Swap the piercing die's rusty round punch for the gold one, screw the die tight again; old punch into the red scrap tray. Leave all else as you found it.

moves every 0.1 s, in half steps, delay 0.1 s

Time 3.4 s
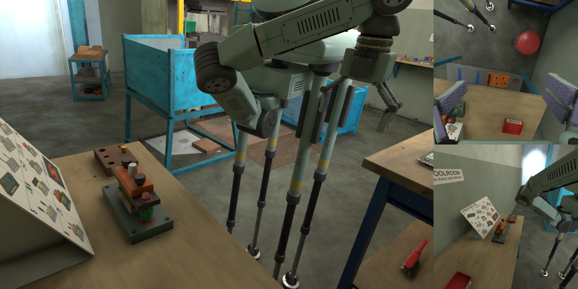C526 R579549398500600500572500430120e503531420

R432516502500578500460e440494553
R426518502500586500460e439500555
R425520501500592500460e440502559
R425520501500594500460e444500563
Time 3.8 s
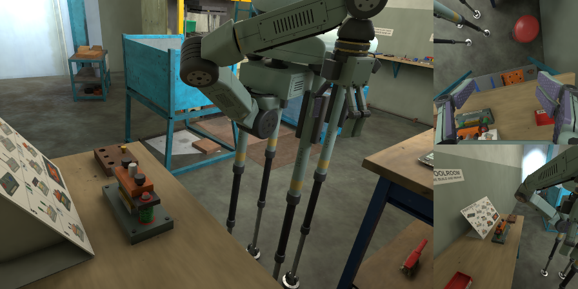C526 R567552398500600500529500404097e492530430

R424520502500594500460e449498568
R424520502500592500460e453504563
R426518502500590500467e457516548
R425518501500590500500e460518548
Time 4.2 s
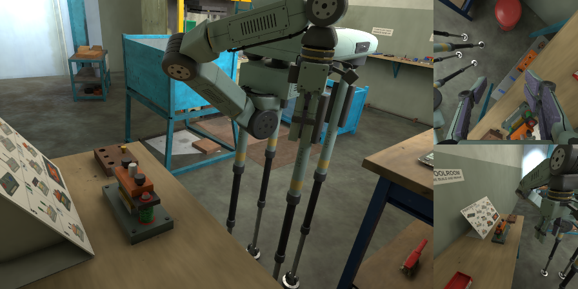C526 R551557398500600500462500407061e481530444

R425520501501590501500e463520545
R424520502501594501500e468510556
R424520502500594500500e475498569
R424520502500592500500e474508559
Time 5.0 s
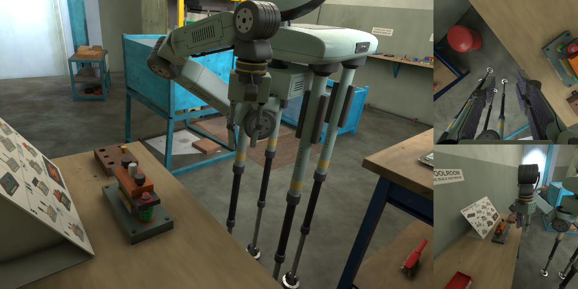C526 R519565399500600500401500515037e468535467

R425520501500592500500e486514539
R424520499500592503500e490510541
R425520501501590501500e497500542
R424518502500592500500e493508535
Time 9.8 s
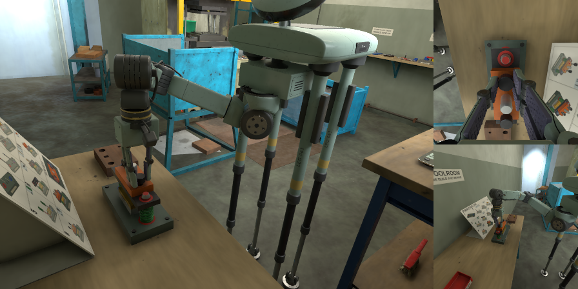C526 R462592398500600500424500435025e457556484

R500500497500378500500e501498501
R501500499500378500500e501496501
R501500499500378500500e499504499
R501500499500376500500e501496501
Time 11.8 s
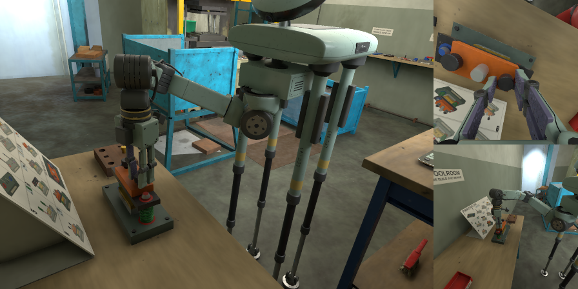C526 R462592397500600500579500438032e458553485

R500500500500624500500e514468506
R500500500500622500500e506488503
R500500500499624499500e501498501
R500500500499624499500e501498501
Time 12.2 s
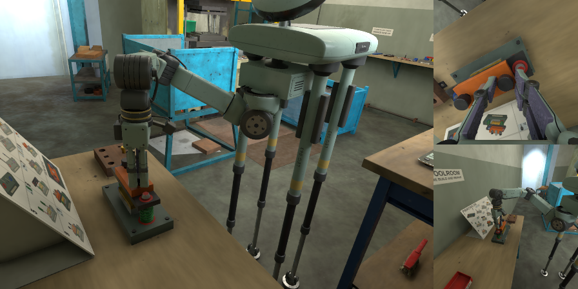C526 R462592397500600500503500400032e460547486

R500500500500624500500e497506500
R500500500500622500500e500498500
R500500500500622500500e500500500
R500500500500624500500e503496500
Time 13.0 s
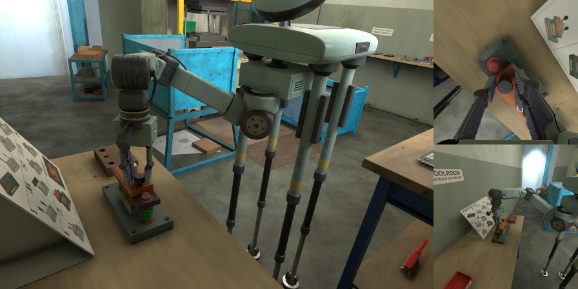C526 R461592396500600500402500518032e460547485

R507500513500618500500e507488513
R515500516500618500500e504494516
R516500507500618500500e496510507
R510500499500622500500e494510497
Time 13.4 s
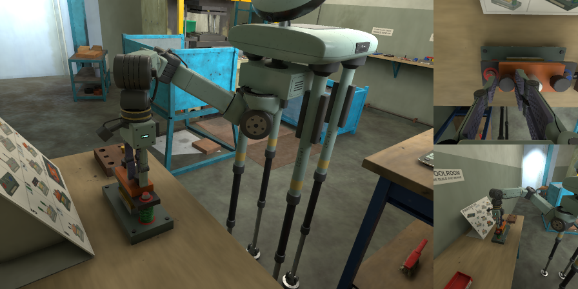C526 R463592397500600500450500587032e461545487

R499500496500620500500e499502496
R487500498500622500500e497508497
R487500501500622500500e500500500
R494500500500616500487e508480503
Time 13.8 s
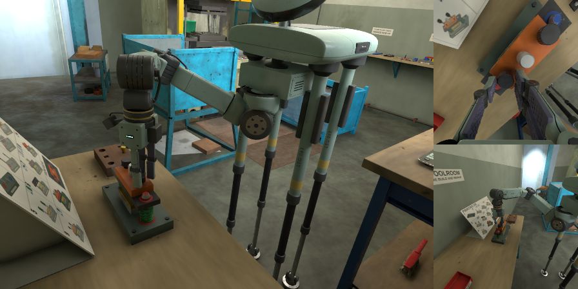C526 R463592397500600500535500594032e460547486

R499500501500580500500
hold
R500500500501506499500
hold
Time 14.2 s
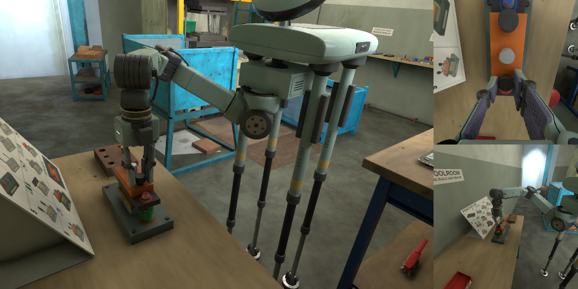C526 R462592397500600500580500560026e462544487

R500500500500500500500
R500500500500494500493
R500500500500456500504
R500500500500410500500
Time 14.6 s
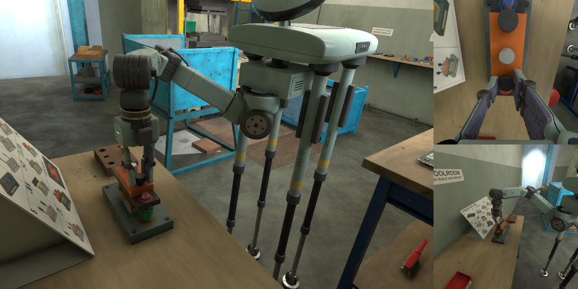C526 R462592397500600500579500561025e462544487

R500500500500382500500
R500500500500380500500
R500500500500378500500e483544489
R500500500500376500500
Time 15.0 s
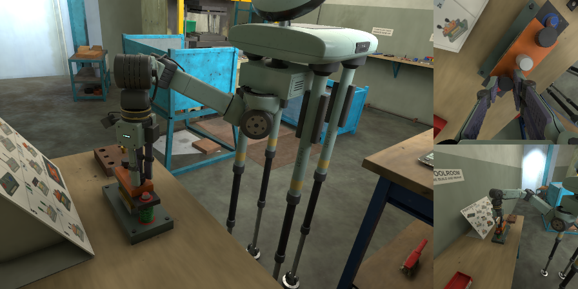C526 R462592397500600500517500598025e459551485

R500500500500380500500e496512496
R499500499500378500500
R499500499500378500500e501496501
R499500499500374500500e500500500
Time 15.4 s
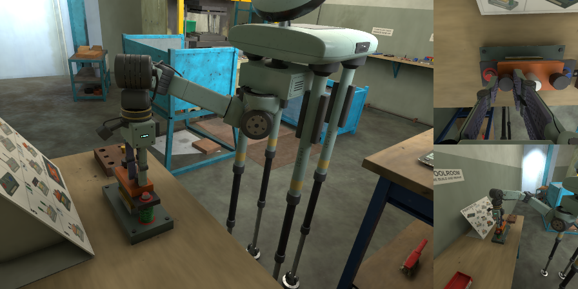C526 R462592397500600500436500576025e457556484

R500500500500378500500e503490503
R499500499500378500500
R499500499500378500500e500500500
R499500499500378500500e501498499
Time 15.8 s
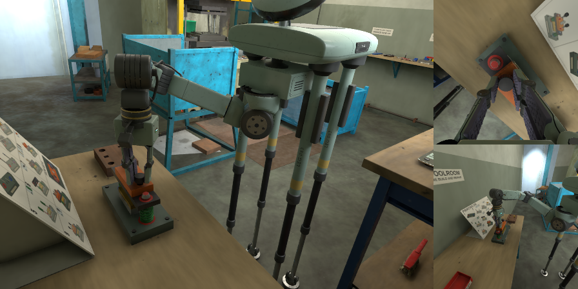C526 R462592397500600500400500497025e457556484

R500500497500374500500e504490504
R500500497500378500500e500500500
R500500497500378500500e499504499
R500500497500378500500e500500500
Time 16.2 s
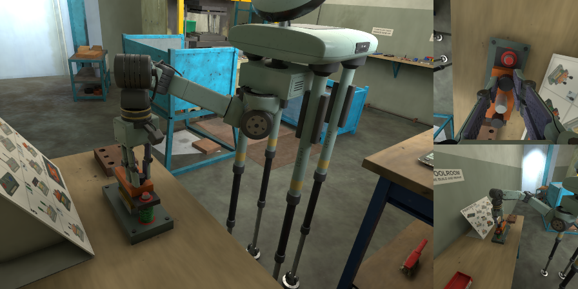C526 R462592397500600500439500421025e457555484

R501500499500378500500e500498500
R501500499500378500500e501494501
R501500499500378500500
R501500499500376500500e501498499
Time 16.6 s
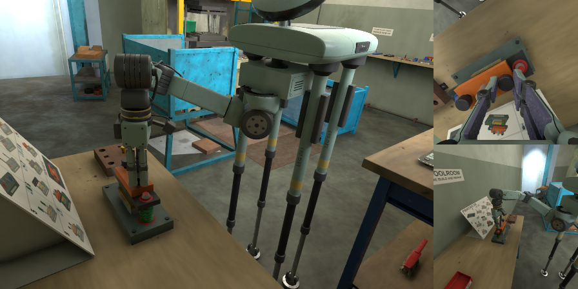C526 R462592397500600500522500402025e457555484

R501500499500374500500
R501500499500384500500e494518494
R501500499500424500500
R501500499500466500500
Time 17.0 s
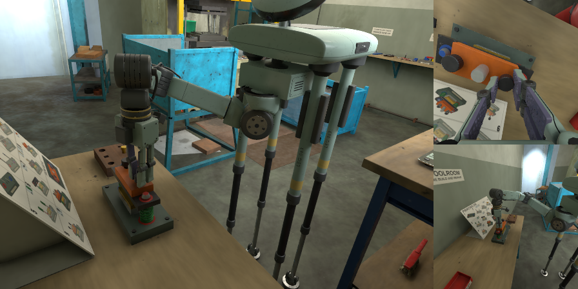C526 R462592397500600500589500454025e456558484

hold
hold
R501500499500502500510
R501500499500502500507
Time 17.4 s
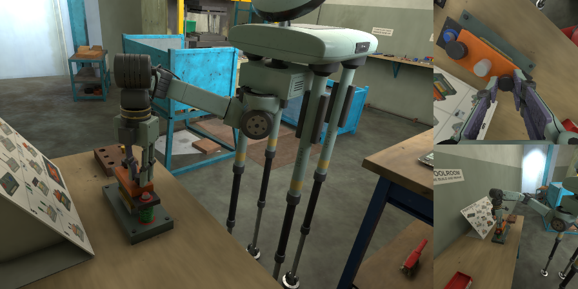C526 R462592397500600500595500468025e456559483

hold
hold
R499500501500504500500
R499500501500544500500
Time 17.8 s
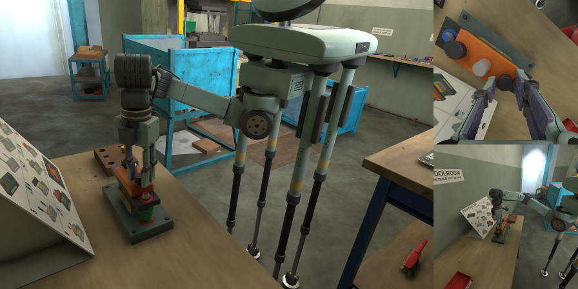C526 R462592397500600500594500467032e456558483

R500500500500590500500
R500500500500618500500
R500500500500622500500
R500500500500622500500e518454510
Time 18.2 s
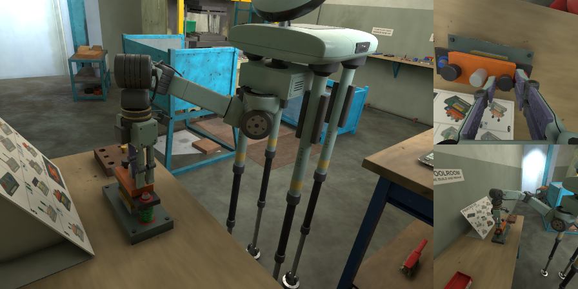C526 R462592397500600500565500424032e457554484

R500500500500622500500
R500498500499622499500e508480506
R500500500499622499500e503496503
R499500501500622500500e497506500
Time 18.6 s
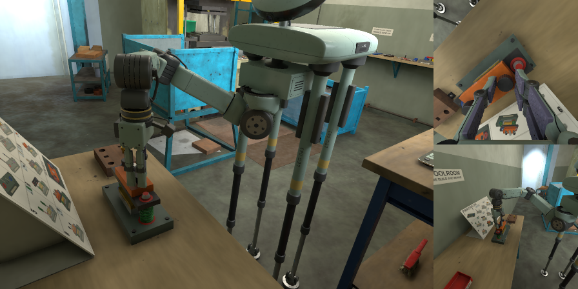C526 R462592397500600500481500402032e460546486

R500500500500624500500e501498501
R500500500500624500500e500500500
R500500500500620500500e499504499
R497500491500620500500e499502493
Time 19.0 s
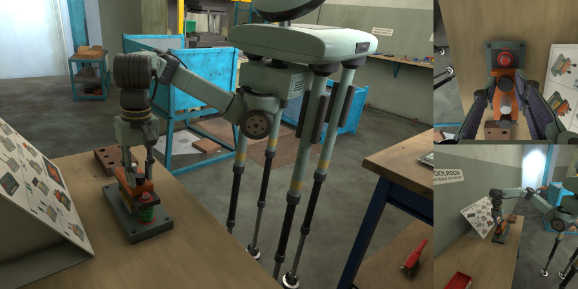C526 R462592397500600500412500453032e461546486

R496500484500620500500e500498486
R496500490500624500500e500498492
R497500503500622500500e500500503
R504500513500622500500e501498513
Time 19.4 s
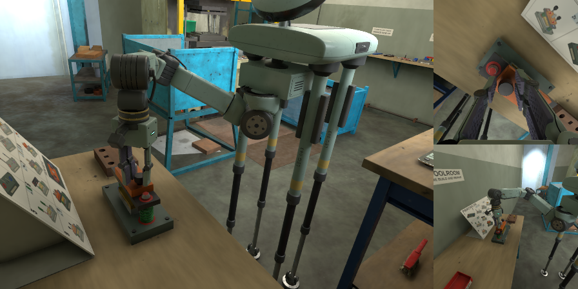C526 R461592395500600500407500537032e460547484

R515500513500616500500e508484517
R518500507500618500500e504492510
R513500502500620500500e496510499
R499500499500622500500e494512494
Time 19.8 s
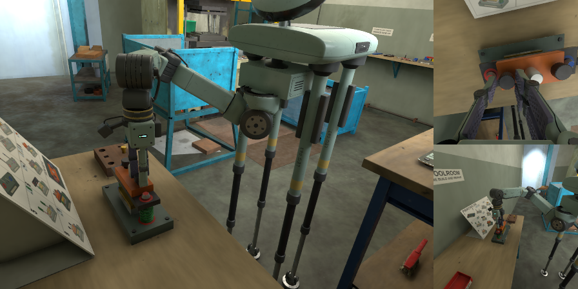C526 R463592397500600500468500595032e461545487

R486500497500622500500e496508496
R486500500500624500500e501498499
R493502501500620500487e499502499
R499500501500582500500
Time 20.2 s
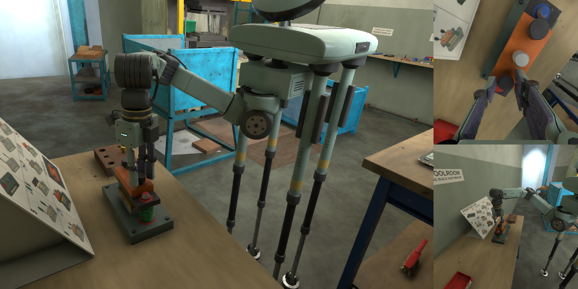C526 R462592397500600500553500585032e461547486

hold
R500500500500506500500
hold
hold
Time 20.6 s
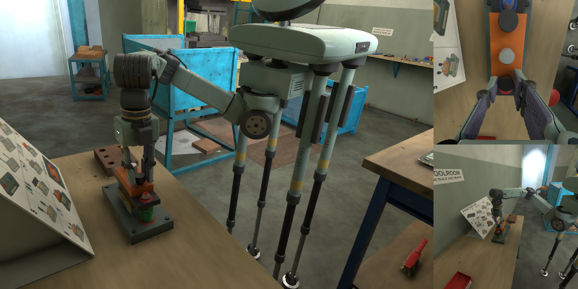C526 R462592397500600500580500560026e461546486

R500500500500496500493
R500500500500460500504
R500500500500414500500
R500500500500386500500e482544487
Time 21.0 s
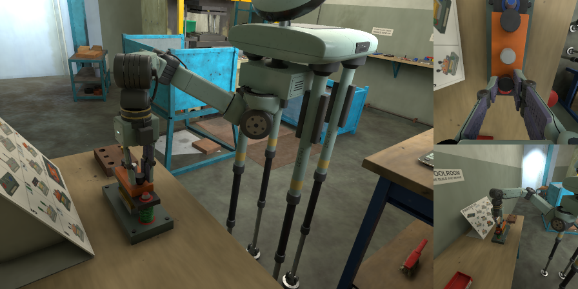C526 R462592397500600500573500568025e460547486

R500500500500380500500
R500500500500378500500
R500500500500378500500e497508497
R500500500500378500500e501496499
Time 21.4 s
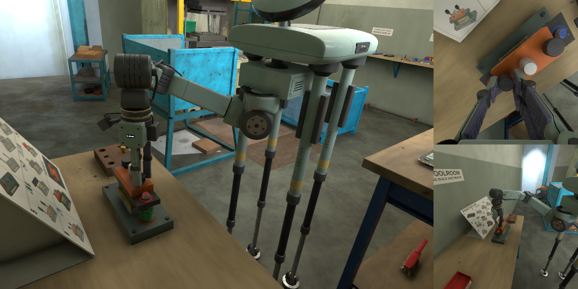C526 R462592397500600500497500600025e457556484

R500500500500376500500e503492500
R499500499500376500500
R499500499500376500500e500498500
R499500499500376500500
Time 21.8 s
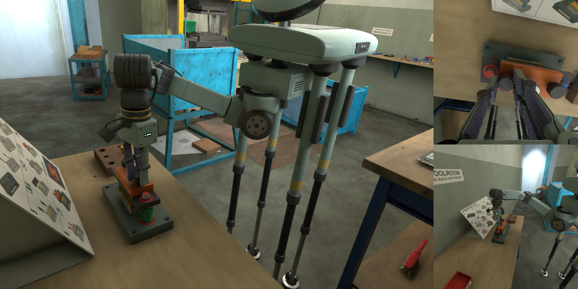C526 R462592397500600500421500562025e457556484

R500500500499378501500e503490503
R499500499499378501500
R499500499500378500500e503494500
R499500499500376500500e501498499
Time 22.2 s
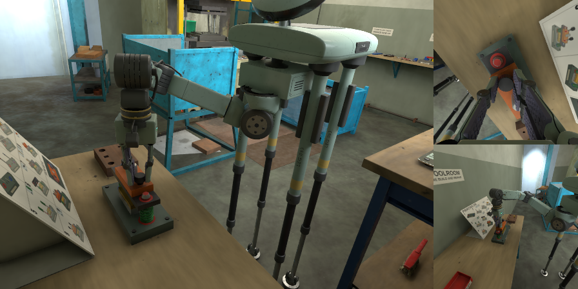C526 R462592397500600500402500478025e457556484

R500500497500378500500e503492503
R500500497500380500500e500500500
R501500499500376500500e499504499
R501500499500378500500e500502500
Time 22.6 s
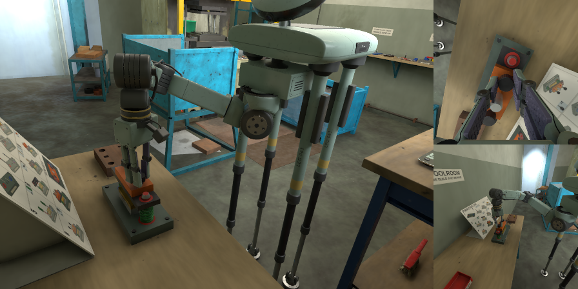C526 R462592397500600500456500410025e457555484

R501500499500376500500e501496501
R501500499500380500500e501496501
R501500499500376500500e497506497
R501500499500376500500e500498500
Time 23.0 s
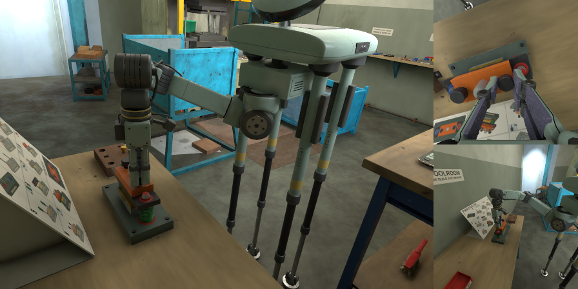C526 R462592397500600500540500408025e457555484

R501500499500380500500
R501500499500418500500
R501500499500462500500
hold
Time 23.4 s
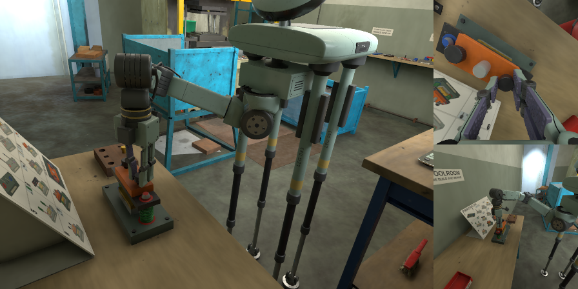C526 R462592397500600500593500464025e456557484

hold
R501500499500500500510
R500500500500500500507
hold
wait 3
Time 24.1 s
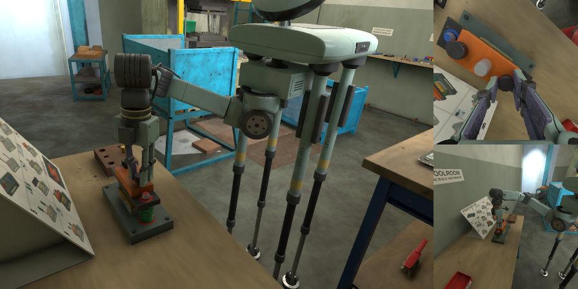C526 R462592397500600500595500468025e456557483

hold
hold
R500500500500504500500
R500500500500540500500e507482504
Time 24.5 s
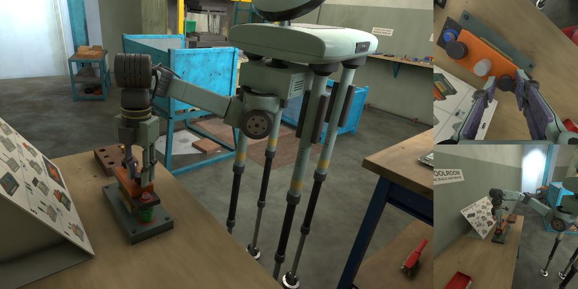C526 R462592397500600500595500467032e456557483

R500500500500586500500
R500498500500614500500
R500498500499620499500
R500500500499622499500e518456510
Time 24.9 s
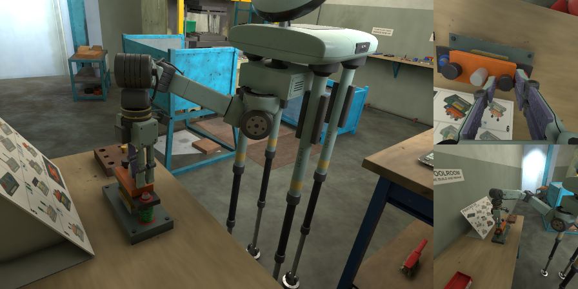C526 R462592397500600500566500425032e458552485

R500500500500622500500e511474506
R500500500500624500500e506486503
R500500500500624500500e497506500
R500500500500626500500
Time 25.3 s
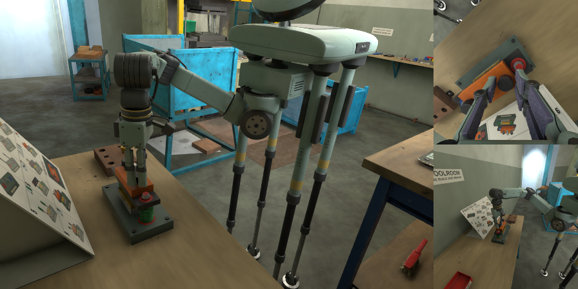C526 R462592397500600500485500401032e461547486

R500500500500624500500e500502500
R500500500500620500500e499502501
R499500499500622500500e497506500
R497500494500622500500e501496496
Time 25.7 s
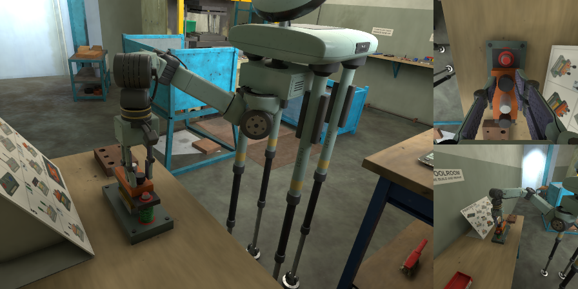C526 R462592397500600500413500450032e461546486

R497500486500620500500e499502487
R496500490500620500500e496508490
R497500500500624500500e499504501
R504500510500622500500
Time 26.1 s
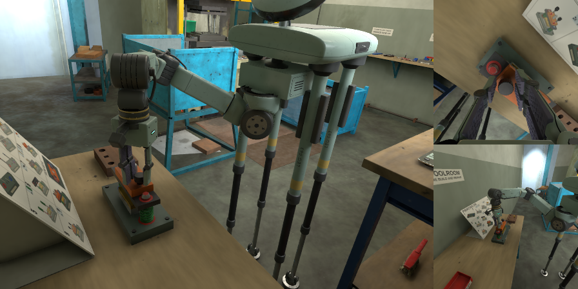C526 R461592395500600500406500535033e460547484

R514500514500618500500e510480518
R517500509501618501500e496508507
R513500502500622500500e494512500
R500500497500620500500e496510496
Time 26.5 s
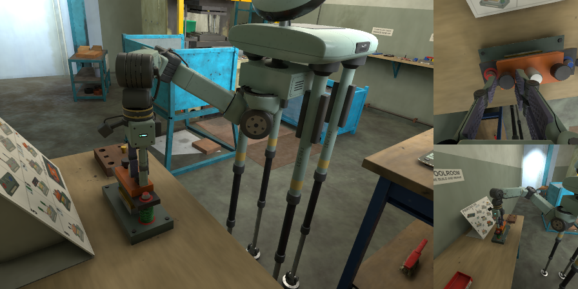C526 R463592397500600500467500594033e461545487

R487500498500620500500e501498499
R486500500500624500500e499504499
R493500501500620500487e504492501
R499500499500586500500
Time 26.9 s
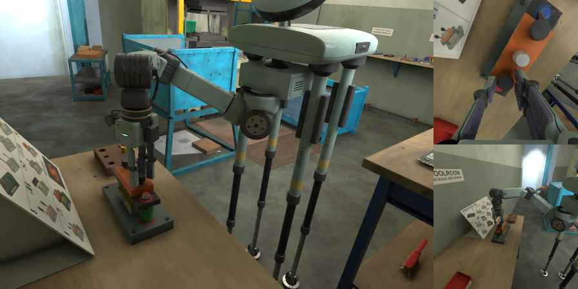C526 R462592397500600500551500586033e461546486

R500500500500540500500
R500500500
hold
R500500500500498500493
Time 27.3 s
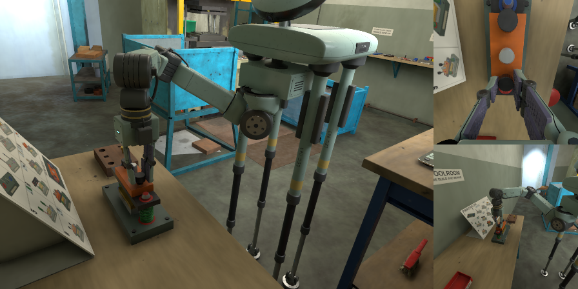C526 R462592397500600500580500560026e462544487

R500500500500498500504
R500500500500464500500
R500500500500418500500
R500500500500388500500
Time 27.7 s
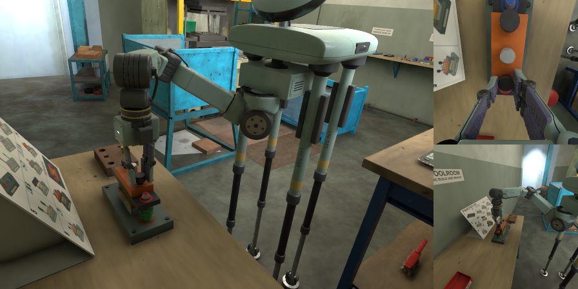C526 R462592397500600500574500567025e461545486

R500500500500378500500
R500500500500376500500e482546487
R500500500500376500500e486536489
R499500499500376500500e496512496
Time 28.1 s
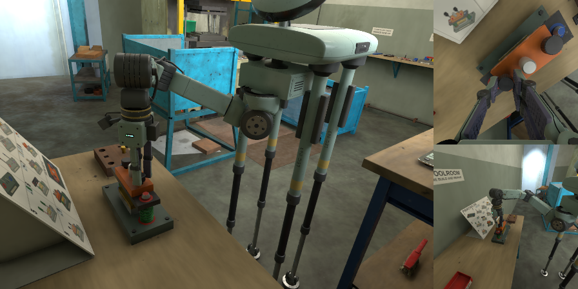C526 R462592397500600500500500600025e458553485

R499500499500376500500e500500500
R499500499500378500500e501494501
R499500499500378500500
R499500499499378501500e501496501
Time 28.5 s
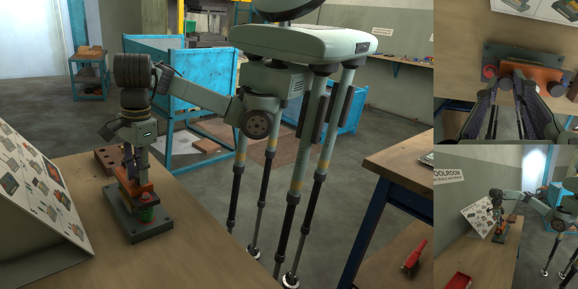C526 R462592397500600500422500563025e457555484

R499500499499376501500
R499500499500378500500e503492503
R499500499500378500500
R500500497500380500500e501496501
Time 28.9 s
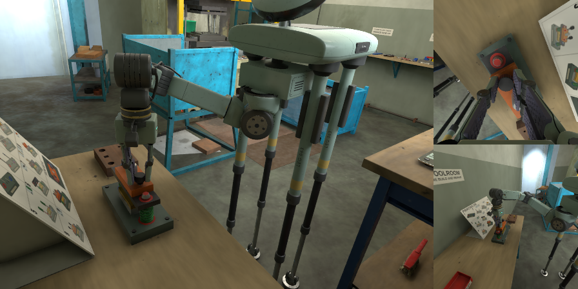C526 R462592397500600500402500479025e457555484

R500500497500378500500e501498501
R500500497499378499500e503492503
R500500497500376500500e500500500
R501500499500380500500e499502499
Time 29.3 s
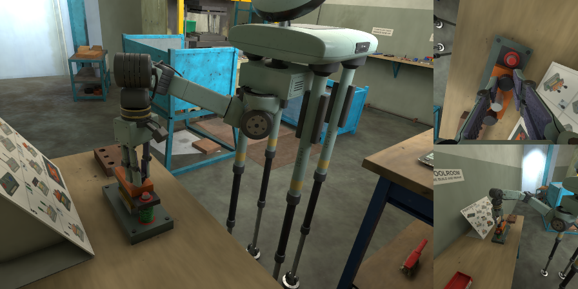C526 R462592397500600500454500411025e457555484

R501500499500378500500e500502500
R501500499500378500500e501498501
R501500499500376500500e501496501
R501500499500378500500
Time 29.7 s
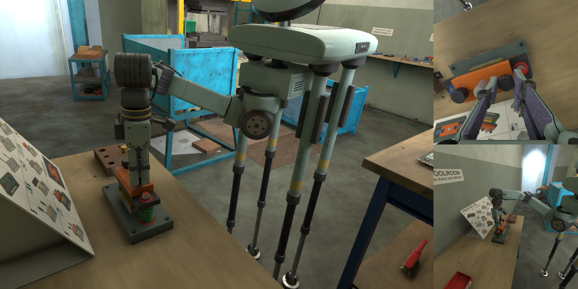C526 R462592397500600500539500408025e457555484

R501500499500378500500e499502499
R501500499501414499500e504490501
R501500499500462500500
R500500500500490500500
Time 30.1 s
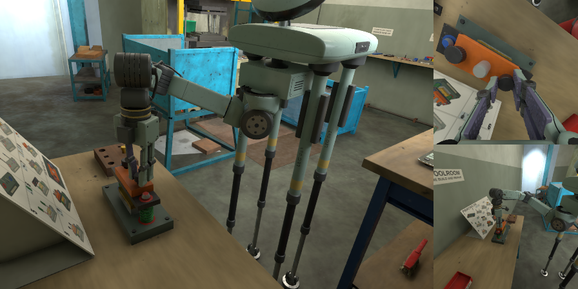C526 R462592397500600500593500463025e457555484

hold
R500500500500500500510
R501500499500500500507
hold
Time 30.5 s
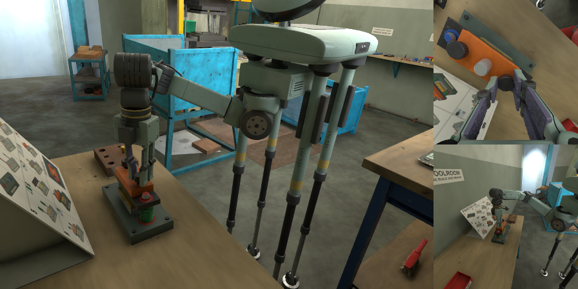C526 R462592397500600500595500467026e457555484

R500500500
R499500501500502500500
R499500501500536500500
R500500500500582500500
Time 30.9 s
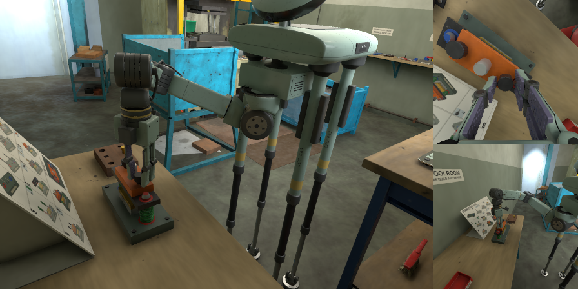C526 R462592397500600500594500467032e457555484

R500500500500612500500
R500498500500620500500e518456510
R500500500500624500500e514466509
R500500500500624500500e507484504
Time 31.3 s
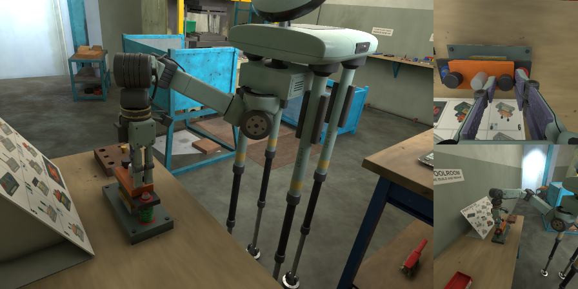C526 R462592397500600500550500414032e460548486

R500500500499620499500e499504501
R500500500499622499500e500500503
R500500500500624500500e497506500
R500500500500622500500e503496500
